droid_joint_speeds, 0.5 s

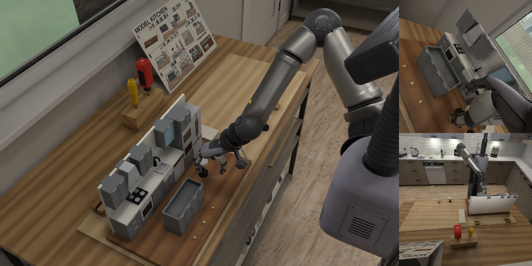R joints 136 29 33 129 -126 -38 100, 447 -51 152, 0 -1 -100, 97 26 0, 49, tips 13 9 105, 20 70 105, 5 70 105, -8 34 55. Torso joints 827. Base. Camera 102 583 993, 37 -62 -69, -88 -48 -4

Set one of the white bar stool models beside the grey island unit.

[-0.02, -0.02, -0.06, -0.15, 0.04, 0.25, -0.25, 0.39, 0.000, 0.000, 0.000, 0.000, 0.000, 0.000, 0.000, 0.000, 0.000, 0.000, 0.000, 0.000, 0.000, 0.000, 0.000, 0.000]
